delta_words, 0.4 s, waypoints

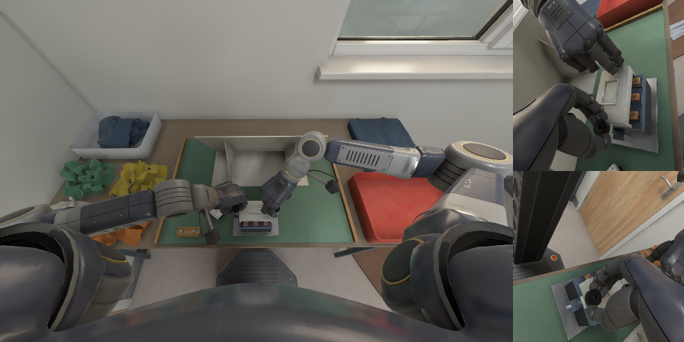R 63 535 194, 1 100 0, -77 1 -64, 18, tips 13 31 124, 25 65 126, 6 62 125, -10 40 64, -21 39 57. L -69 536 188, -1 100 0, -82 -1 -57, 18, tips 15 -30 125, 24 -64 126, 6 -64 126, -10 -41 64, -21 -39 58. Base. Head 0 58. Camera 1473, 0 85 53, 100 0 0

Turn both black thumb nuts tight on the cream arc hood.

R right 1 down 1 cw 40 close 16t504508498i498492498m499498499r500500496l500500498 L away 1 cw 39 close 15t500488497i499505498m500506498r500500496l501500497 B500500500
